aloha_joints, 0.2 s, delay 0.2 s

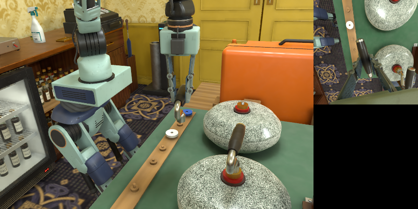R joints 45 21 27 100 -11 63 -114, 463 -184 1020, -1 0 -100, 98 18 -1, 26. Torso joints 334. Base. Camera 697 -828 1325, -39 81 -44, 91 41 -6
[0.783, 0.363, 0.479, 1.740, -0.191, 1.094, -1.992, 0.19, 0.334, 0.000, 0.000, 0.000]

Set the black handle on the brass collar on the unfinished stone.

[0.598, 0.443, 0.530, 1.638, -0.239, 1.131, -1.816, 0.08, 0.334, 0.000, 0.000, 0.000]
